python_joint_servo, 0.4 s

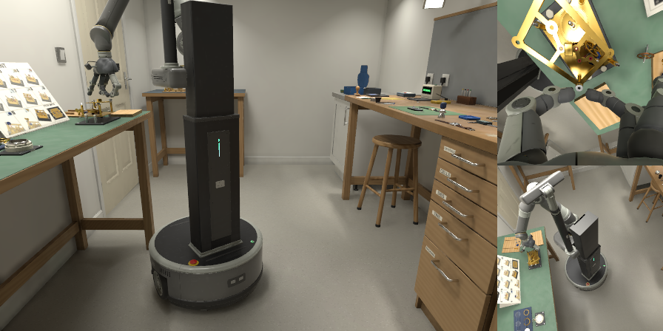R joints -46 19 12 129 -17 37 33, 281 340 991, 0 0 -100, 94 34 0, 16, tips 0 -21 158, 30 124 157, 0 19 160, -30 124 157. Torso joints 841. Base. Camera -1385 684 1130, 79 -54 -30, -57 -82 0
arm.servo_j([-0.807, 0.336, 0.203, 2.252, -0.288, 0.654, 0.582])
arm.gripper.move(0.016)
arm.move_thumb(0.000, -0.021, 0.158)
arm.move_index(0.030, 0.124, 0.157)
arm.move_middle(0.000, 0.019, 0.160)
arm.move_ring(-0.030, 0.124, 0.157)
torso.move(0.841)
base.move(0.000, 0.000, 0.000)

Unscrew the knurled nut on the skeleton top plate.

arm.servo_j([-0.975, 0.338, 0.017, 2.255, -0.170, 0.635, 1.318])
arm.gripper.move(0.018)
arm.move_middle(0.000, 0.020, 0.160)
arm.move_ring(-0.030, 0.125, 0.157)
